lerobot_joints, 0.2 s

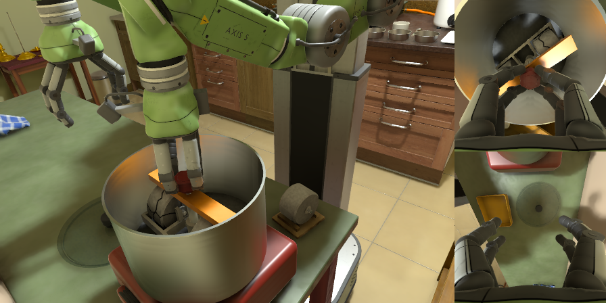R joints -5 3 82 33 105 165 118, 547 -156 312, 0 0 -100, 99 -13 0, 94, tips 18 -55 146, 18 55 147, -18 55 147, -18 -54 146. L joints -12 12 55 51 110 160 166, 564 93 253, 0 0 -100, -72 -70 0, 13, tips 19 14 145, 18 -15 146, -18 -14 146, -18 14 146. Torso joints 810. Base. Camera 801 392 535, -63 -56 -54, -61 78 -10
{"right_j1.pos": -5.2, "right_j2.pos": 3.0, "right_j3.pos": 82.5, "right_j4.pos": 33.1, "right_j5.pos": 104.6, "right_j6.pos": 165.1, "right_j7.pos": 117.5, "right_grip.pos": 74, "right_thumb_x.pos": 18.4, "right_thumb_y.pos": -55.0, "right_thumb_z.pos": 146.3, "right_index_x.pos": 18.4, "right_index_y.pos": 54.9, "right_index_z.pos": 146.5, "right_middle_x.pos": -18.4, "right_middle_y.pos": 54.9, "right_middle_z.pos": 146.6, "right_ring_x.pos": -18.4, "right_ring_y.pos": -54.5, "right_ring_z.pos": 146.4, "left_j1.pos": -12.1, "left_j2.pos": 11.9, "left_j3.pos": 54.7, "left_j4.pos": 50.8, "left_j5.pos": 109.7, "left_j6.pos": 159.9, "left_j7.pos": 165.8, "left_grip.pos": 11, "left_thumb_x.pos": 19.0, "left_thumb_y.pos": 14.2, "left_thumb_z.pos": 145.5, "left_index_x.pos": 18.4, "left_index_y.pos": -15.2, "left_index_z.pos": 145.7, "left_middle_x.pos": -18.4, "left_middle_y.pos": -13.6, "left_middle_z.pos": 145.9, "left_ring_x.pos": -18.4, "left_ring_y.pos": 14.0, "left_ring_z.pos": 145.7, "t1.pos": 809.9, "forward.pos": 0.0, "left.pos": 0.0, "turn_left.pos": 0.0}

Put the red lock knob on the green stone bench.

{"right_j1.pos": -5.2, "right_j2.pos": 3.0, "right_j3.pos": 82.4, "right_j4.pos": 33.1, "right_j5.pos": 104.6, "right_j6.pos": 165.1, "right_j7.pos": 117.5, "right_grip.pos": 75, "right_thumb_x.pos": 18.4, "right_thumb_y.pos": -55.1, "right_thumb_z.pos": 146.3, "right_index_x.pos": 18.4, "right_index_y.pos": 55.2, "right_index_z.pos": 146.5, "right_middle_x.pos": -18.4, "right_middle_y.pos": 55.2, "right_middle_z.pos": 146.5, "right_ring_x.pos": -18.4, "right_ring_y.pos": -54.8, "right_ring_z.pos": 146.4, "left_j1.pos": -12.2, "left_j2.pos": 12.4, "left_j3.pos": 54.3, "left_j4.pos": 51.0, "left_j5.pos": 108.0, "left_j6.pos": 161.6, "left_j7.pos": 169.7, "left_grip.pos": 0, "left_thumb_x.pos": 18.5, "left_thumb_y.pos": 5.7, "left_thumb_z.pos": 142.5, "left_index_x.pos": 18.4, "left_index_y.pos": -3.6, "left_index_z.pos": 141.4, "left_middle_x.pos": -18.4, "left_middle_y.pos": -1.5, "left_middle_z.pos": 141.1, "left_ring_x.pos": -18.4, "left_ring_y.pos": 3.8, "left_ring_z.pos": 141.7, "t1.pos": 809.8, "forward.pos": 0.1, "left.pos": 0.0, "turn_left.pos": 0.0}
